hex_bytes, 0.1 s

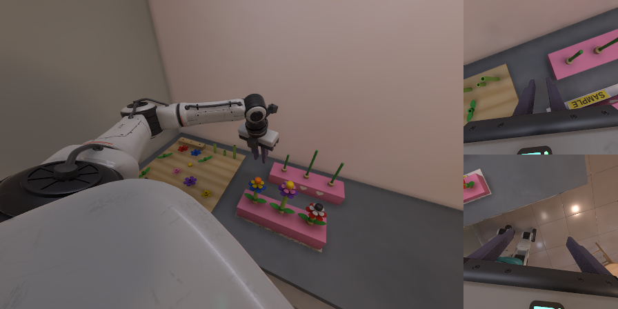R 384 211 -91, 0 100 0, 63 0 -78, 128. L 117 433 499, 21 94 27, 80 0 -60, 27. Base. Head 51 40. Camera 550, 0 64 77, 100 0 0

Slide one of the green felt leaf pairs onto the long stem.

8008008008008008000007D26C980983A7F0754CAF800800800800800
